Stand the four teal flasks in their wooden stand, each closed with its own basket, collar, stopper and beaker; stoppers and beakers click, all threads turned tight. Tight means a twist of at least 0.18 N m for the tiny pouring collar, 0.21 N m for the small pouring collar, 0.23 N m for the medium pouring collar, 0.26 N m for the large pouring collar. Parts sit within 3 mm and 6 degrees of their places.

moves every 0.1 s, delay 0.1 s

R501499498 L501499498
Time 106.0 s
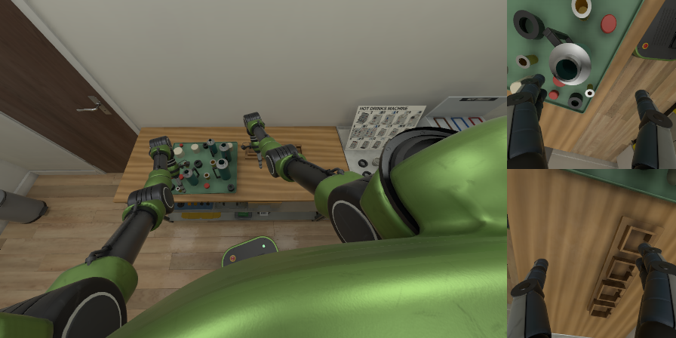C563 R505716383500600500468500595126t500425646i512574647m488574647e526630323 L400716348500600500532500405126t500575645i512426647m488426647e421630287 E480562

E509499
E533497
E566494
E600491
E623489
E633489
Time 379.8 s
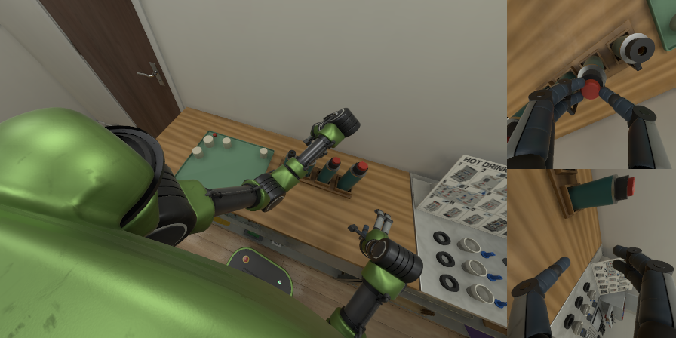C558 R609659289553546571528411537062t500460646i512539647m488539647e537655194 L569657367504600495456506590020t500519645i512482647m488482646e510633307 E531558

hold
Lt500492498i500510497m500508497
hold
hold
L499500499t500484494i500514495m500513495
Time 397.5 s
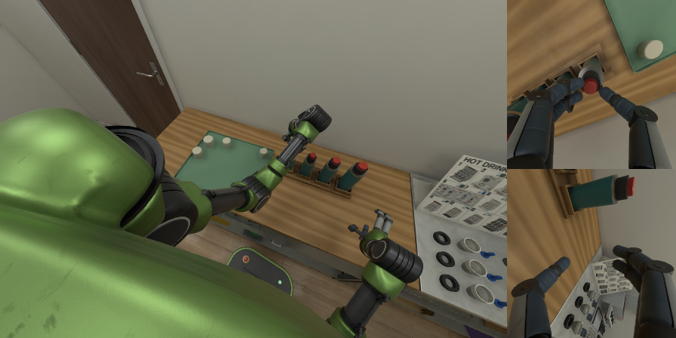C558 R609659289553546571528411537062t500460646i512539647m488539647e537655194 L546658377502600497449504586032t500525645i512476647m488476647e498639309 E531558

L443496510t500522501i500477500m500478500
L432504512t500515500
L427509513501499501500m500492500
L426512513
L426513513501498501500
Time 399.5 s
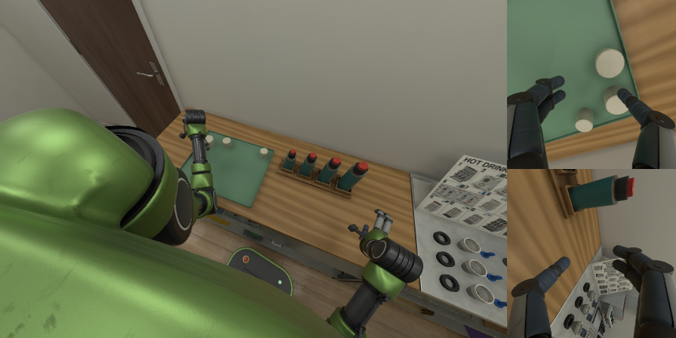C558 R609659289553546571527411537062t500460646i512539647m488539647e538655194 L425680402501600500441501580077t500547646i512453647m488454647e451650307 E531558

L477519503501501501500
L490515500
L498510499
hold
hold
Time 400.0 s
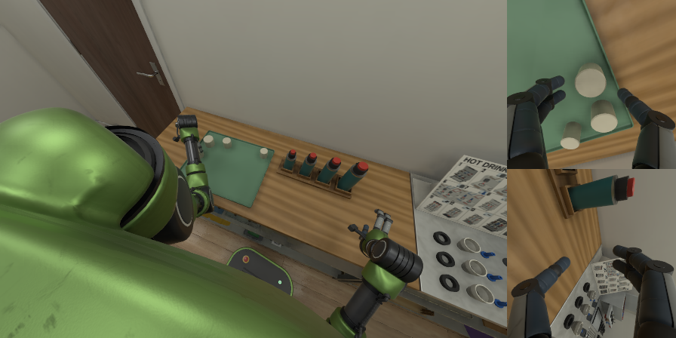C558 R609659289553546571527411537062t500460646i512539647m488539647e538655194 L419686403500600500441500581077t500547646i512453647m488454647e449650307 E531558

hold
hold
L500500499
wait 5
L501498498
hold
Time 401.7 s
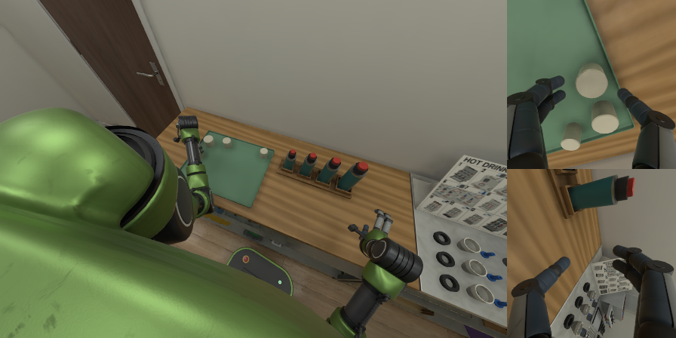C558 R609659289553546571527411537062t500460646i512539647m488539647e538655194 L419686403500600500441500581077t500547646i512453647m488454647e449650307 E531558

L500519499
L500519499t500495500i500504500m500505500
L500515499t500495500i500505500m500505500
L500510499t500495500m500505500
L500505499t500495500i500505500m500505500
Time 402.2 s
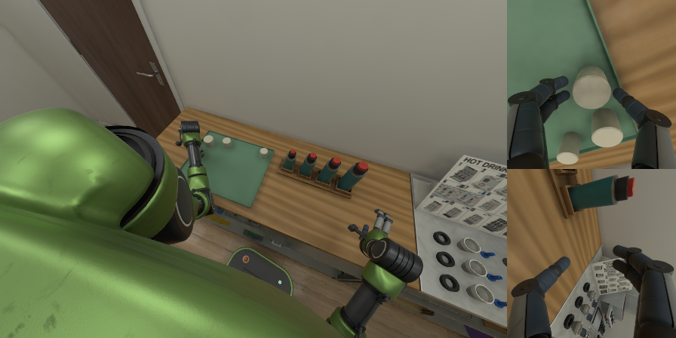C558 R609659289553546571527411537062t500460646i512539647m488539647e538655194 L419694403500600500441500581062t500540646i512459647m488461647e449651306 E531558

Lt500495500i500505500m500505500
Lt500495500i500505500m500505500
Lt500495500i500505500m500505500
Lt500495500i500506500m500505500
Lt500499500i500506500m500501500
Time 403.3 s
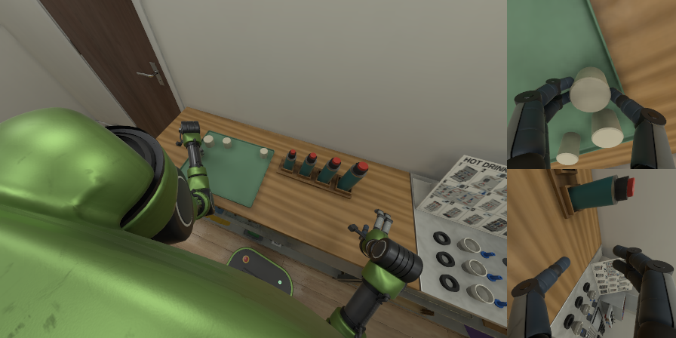C558 R609659289553546571527411537062t500460646i512539647m488539647e538655194 L420693403500600500441500581046t500531645i512467647m488468646e449651305 E531558

L536462490
L552463486500500500500
L563466483500502500500
L569471481500503499500
L572475480499504499500
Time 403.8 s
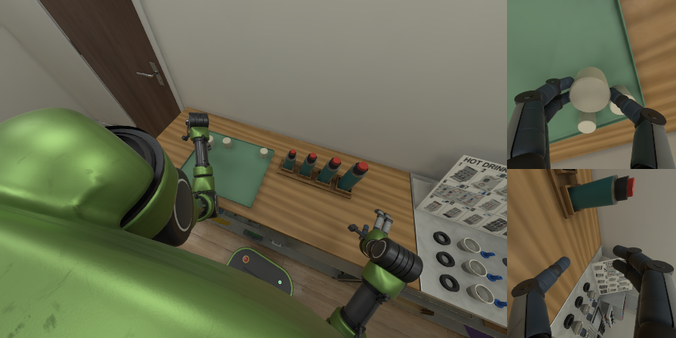C558 R609659289553546571527411537062t500460646i512539647m488539647e538655194 L435678399499600501441499580045t500530644i512467647m488468646e454652303 E531558

L573479480499504499500
L574480480499505500500
L574480481499505500500
L574480480499506500500
L573480481500506499500
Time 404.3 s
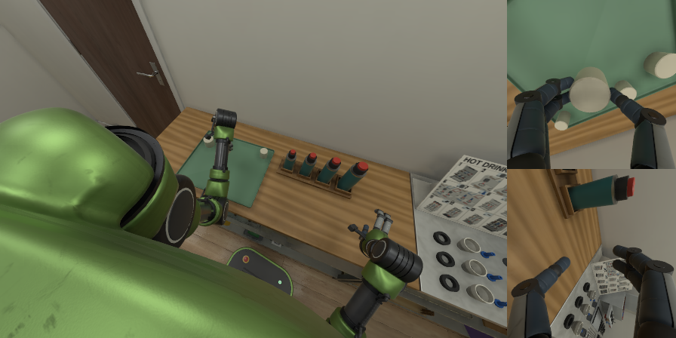C558 R609659289553546571527411537062t500460646i512539647m488539647e538655194 L467669390499600501446499584045t500530644i512467647m488468646e463653300 E531558

L573480481500506499500
L573479481500506499500
L573479481499506499500
L572480480499506499500
L572480481500506499500
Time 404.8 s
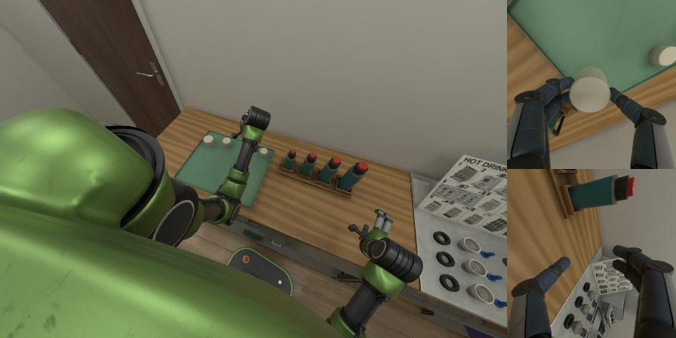C558 R609659289553546571528411537062t500460646i512539647m488539647e538655194 L502659381500600501455499589045t500530644i512467647m488468646e476650302 E531558

L572480481500506500500
L572479481500505500500
L572480480499505500500
L572480480500504499500
L572480480500503499500
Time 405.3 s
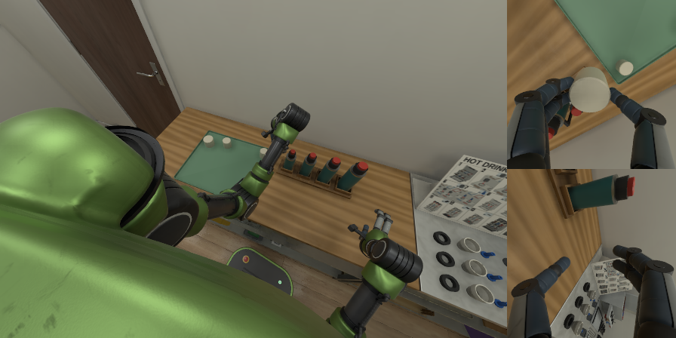C558 R609659289553546571528411537062t500460646i512539647m488539647e537655194 L533651373499600500462499592045t500530644i512467647m488468646e493644305 E531558

L572479481500503499500
L572479481
L572479481
L572481481
L571482481
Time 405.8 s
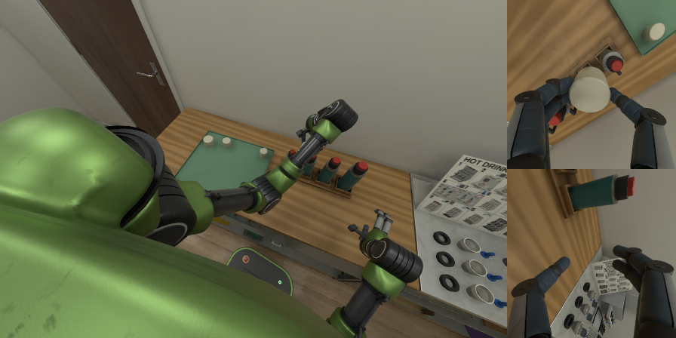C558 R609659289553546571528411537062t500460646i512539647m488539647e537655194 L565642364500600500465500594045t500530644i512467647m488468646e513631306 E531558

L568485481
L558492483
L546500487
L527507492500499499500
L512510497
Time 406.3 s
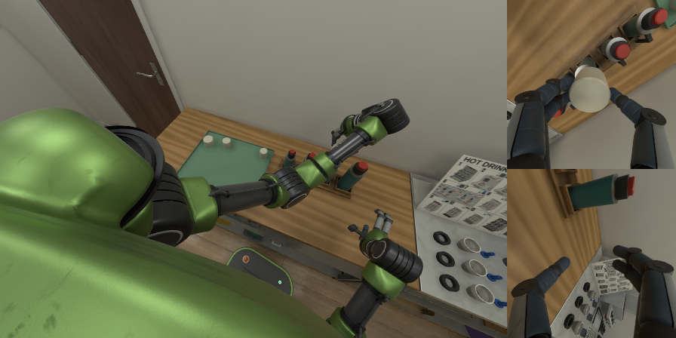C558 R609659289553546571528411536062t500460646i512539647m488539647e537655194 L590638357499600500465499594045t500530644i512467647m488468646e526618305 E531558

L501509499
hold
L498502500
hold
hold
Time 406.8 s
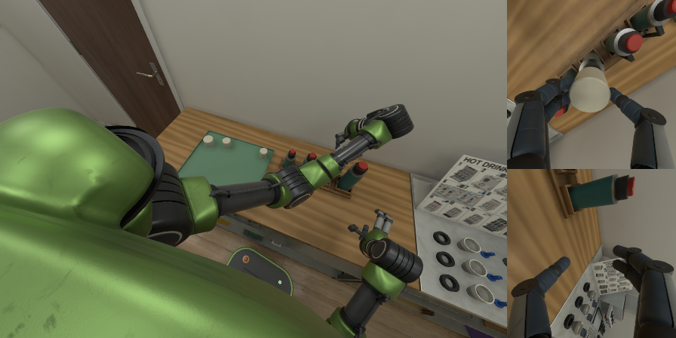C558 R609659289553546571528411537062t500460646i512539647m488539647e537655194 L593642356500600500464500593045t500530644i512467647m488468646e527617304 E531558

hold
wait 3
L497499500
hold
L497499501
hold
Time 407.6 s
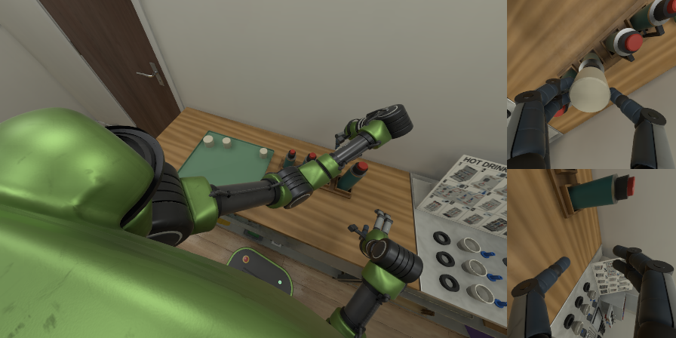C558 R609659289553546571528411536062t500460646i512539647m488539647e537655194 L593642357500600500464500593045t500530644i512467647m488468646e527617304 E531558

L498499500
hold
L498500499t500472490m500525492
L498504500499500499500
L497509501499500498500
L497513501t500473491
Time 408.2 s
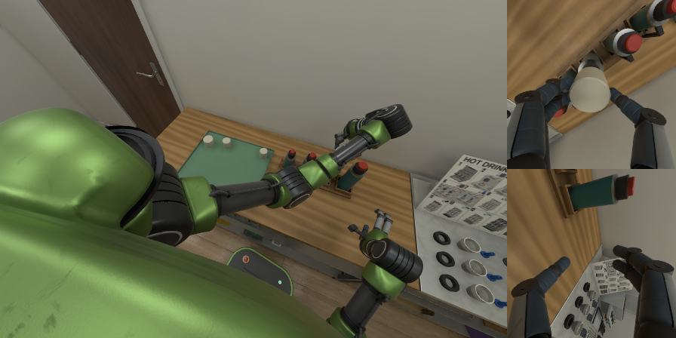C558 R609659289553546571528411536062t500460646i512539647m488539647e537655194 L593642357500600500464500593045t500530644i512467647m488469646e526618304 E531558

L498515500499500499500
L498515499
L499515499
L498515499
L499516500
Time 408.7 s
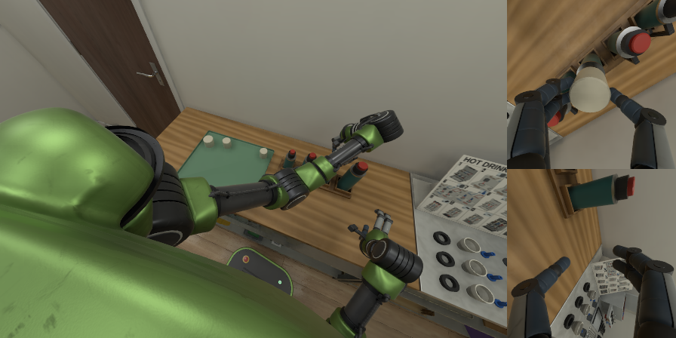C558 R609659289553546571528411537062t500460646i512539647m488539647e537655194 L592649357502600499464502593045t500530644i512468647m488469646e524620304 E531558

L498515500
L499514500
L498512499
L499511499
L499510499
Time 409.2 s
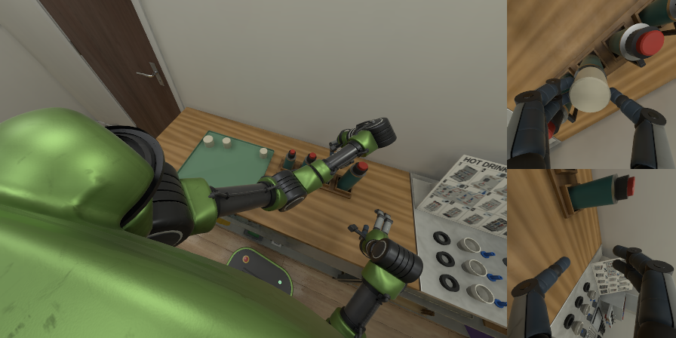C558 R609659289553546571528411537062t500460646i512539647m488539647e537655194 L592656357502600499464502593045t500530644i512468646m488469646e523622303 E531558

L498512500
L498514500
L498516500t500472490i500523494m500523494
L498516500
hold
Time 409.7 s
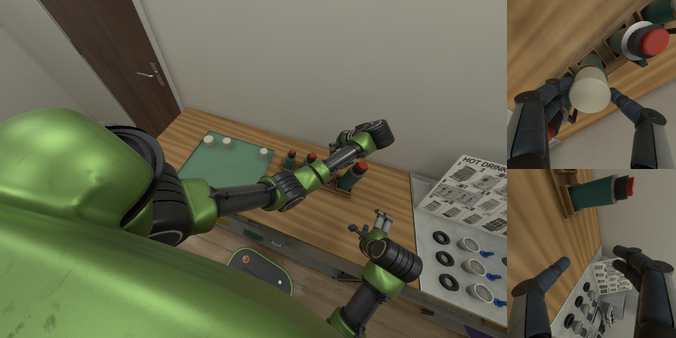C558 R609659290553546571527411536062t500460646i512539647m488539647e538655195 L593657358503600499464502593045t500530644i512468646m488469646e524622305 E531558

L498510499
L498503499
L498499499
L498496499
L498495499
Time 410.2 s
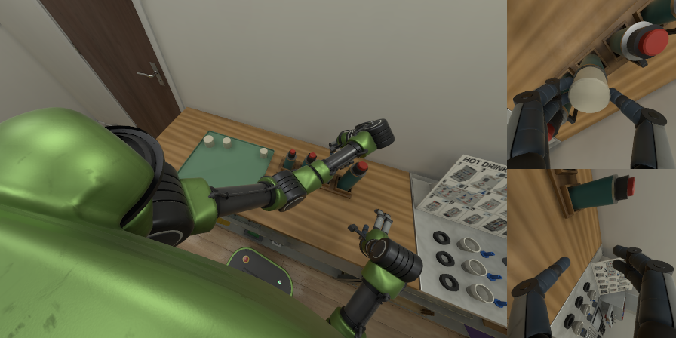C558 R609659290553546571528411537062t500460646i512539647m488539647e538655194 L593656358502600499464502593045t500530644i512467646m488468646e523622304 E531558

L498495499
L498495499
hold
hold
hold
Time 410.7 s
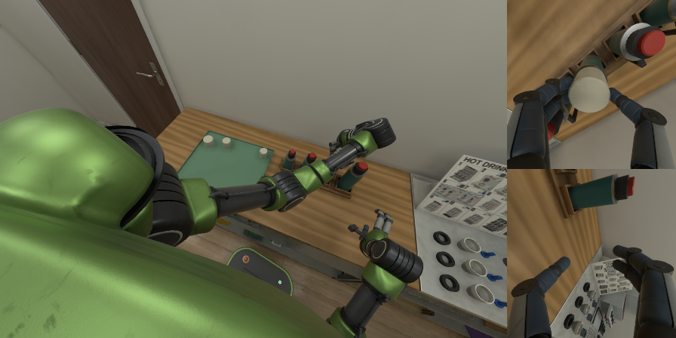C558 R609659289553546571528411537062t500460646i512539647m488539647e537655194 L592655357502600499464502593045t500530644i512467646m488468646e523622303 E531558

L499499500t500478493i500520495m500520495
L499500500t500491498i500508499m500508499
Lt500501500i500499500m500499500
L498496499t500502500i500498500m500498500
L498488499t500503500i500497500m500497500
L496479500t500503500i500496500m500496500
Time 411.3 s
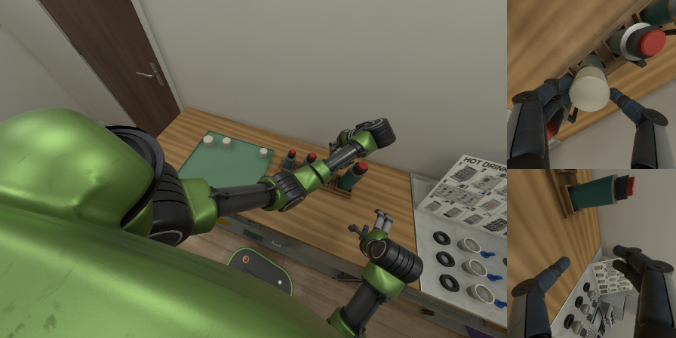C558 R609659289553546571528411537062t500460646i512539647m488539647e537655194 L592654357502600499464502593051t500533644i512464647m488465647e523622303 E531558

L486475502500501500500t500509501i500493500m500493500
L473476504500502500500t500510501i500495500
L453488507t500507501
L438500510500502500500
L429512512500501501500
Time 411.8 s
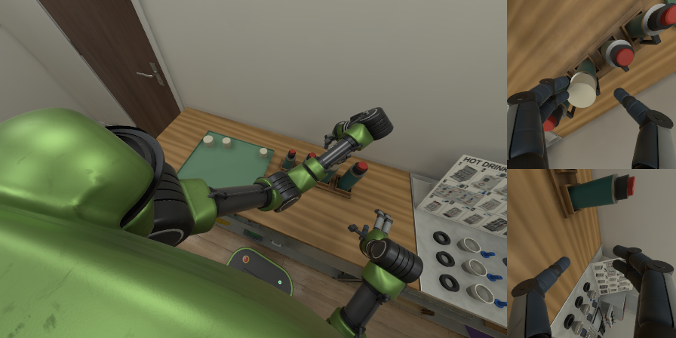C558 R609659289553546571528411536062t500460646i512539647m488539647e537655194 L579647360502600499466502594066t500542645i512459647m488459647e516628304 E531558

L427517515
L429520519
L431520524500499501500
L434520530501497501500
L437520536501496501500
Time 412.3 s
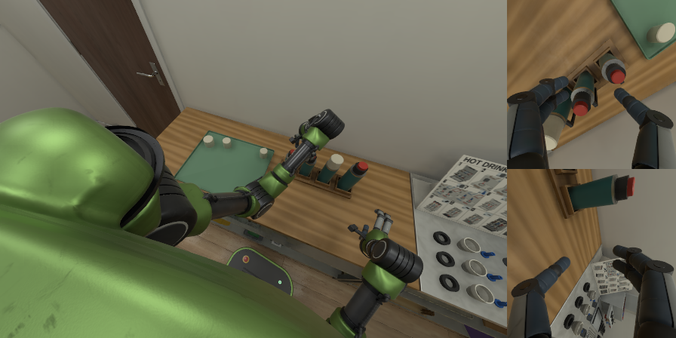C558 R609659289553546571528411537062t500460646i512539647m488539647e537655194 L549655369502600499465501594067t500542645i512459647m488459647e497642304 E531558

L441520542501496501500
L444520546500497501500
L447522549500497501500
L450527548
L457535544501499500500
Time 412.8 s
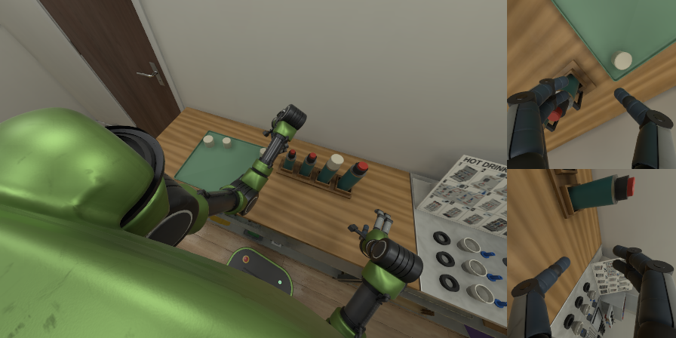C558 R609659289553546571528411537062t500460646i512539647m488539647e537655194 L525665390501600499461501592067t500542645i512459647m488459647e486644310 E531558

L464542536502501500500
L475545524502503500500
L485542513501504500500
L494532505501503500500
L499521501
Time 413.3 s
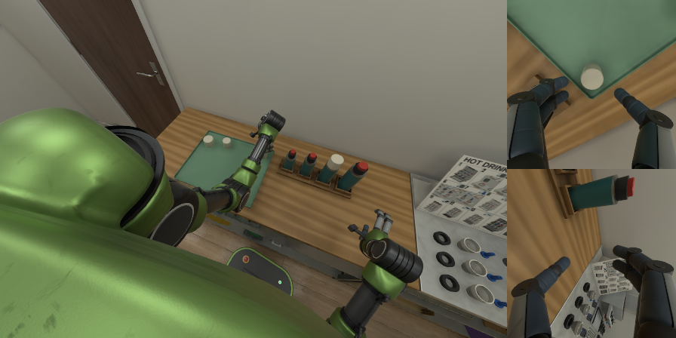C558 R609659289553546571528411537062t500460646i512539647m488539647e538655194 L515683401500600499464501593067t500542645i512459647m488459647e480646311 E531558

L500511500
L500505499
L500502499
hold
hold
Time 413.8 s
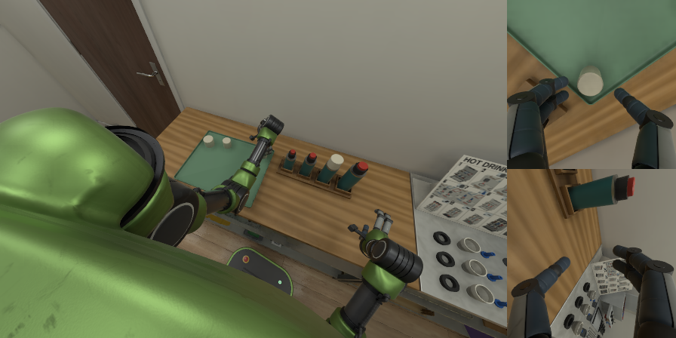C558 R609659289553546571528411537062t500460646i512539647m488539647e537655194 L515686401500600500464500593067t500542645i512459647m488459646e480646310 E531558

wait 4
L500499499
L501499498
hold
hold
hold
L500507499t500496500i500504500m500504500
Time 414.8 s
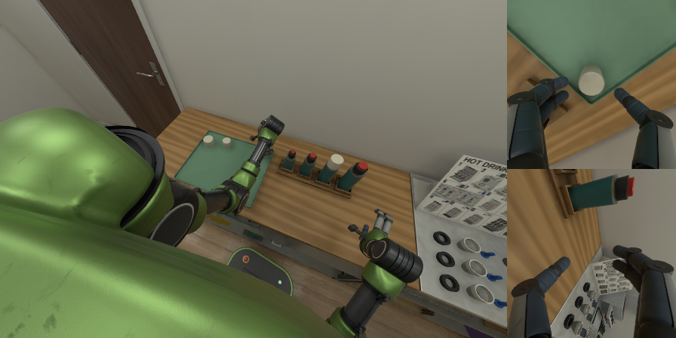C558 R609659289553546571528411537062t500460646i512539647m488539647e537655194 L515686401500600500464500593067t500542645i512459647m488459647e480646310 E531558

L500514500t500495500i500505500m500505500
L500520499t500495500i500505500m500505500
L500519500t500495500i500505500m500505500
L500516499t500495500i500505500m500505500
L500510499t500495500i500505500m500505500
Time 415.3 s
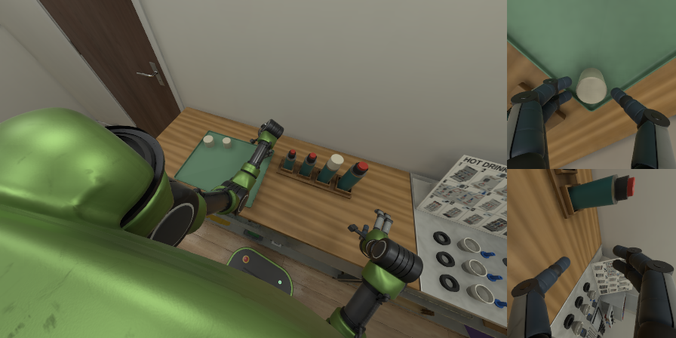C558 R609659289553546571528411537062t500460646i512539647m488539647e538655194 L516693401500600500464500593055t500537645i512464647m488464647e480647309 E531558

L500505499t500495500i500505500m500505500
Lt500495500i500505500m500505500
Lt500495500i500505500m500505500
Lt500495500i500505500m500505500
Lt500495500i500505500m500505500
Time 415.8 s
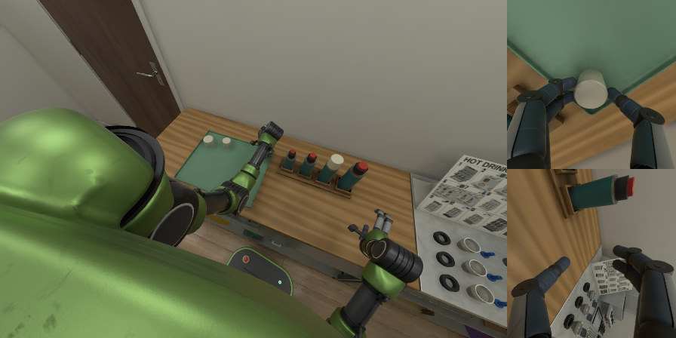C558 R609659289553546571528411537062t500460646i512539647m488539647e538655194 L516695401500600500464500593040t500529646i512472647m488472647e479647309 E531558

L499498499t500501500i500501500m500505500
L499493499t500489497i500508498m500508498
L499485499t500478492i500516495m500516495
L501472499500498500500t500469487i500523492m500522492
L503460497500497500500
L508447494500496500500i500524492m500523492
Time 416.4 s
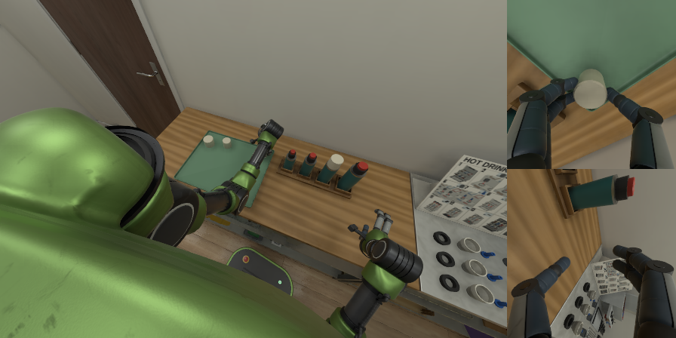C558 R609659289553546571528411537062t500460646i512539647m488539647e538655194 L516691400500600500464500593036t500527645i512473646m488474647e480647309 E531558

L514439489500496500500
L523436483
L531438476
L540444470
L546450466499502501500
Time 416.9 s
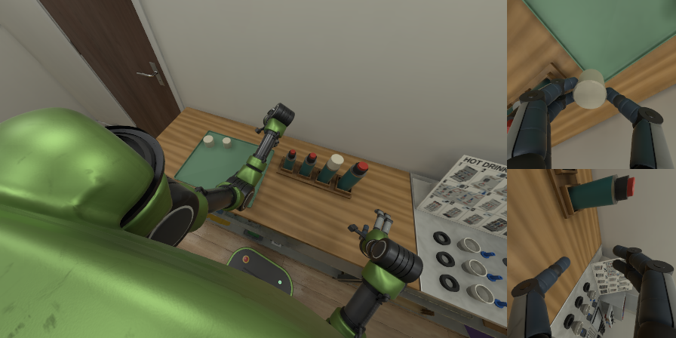C558 R609659289553546571528411537062t500460646i512539647m488539647e538655194 L525663394501600501459499591036t500526644i512473646m488474647e488642312 E531558

L549458464499503500500
L549465464499504500500
L543476468499503500500
L534488474500503500500
L520501484
